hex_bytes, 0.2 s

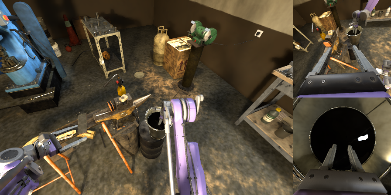R 113 943 583, -14 99 6, 39 0 92, 36. L -328 583 298, 55 47 69, 71 17 -69, 70. Camera 1024, 0 74 68, 100 0 0

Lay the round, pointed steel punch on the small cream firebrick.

84B8065D18008008008B672C6C39AD7817FC7F8317
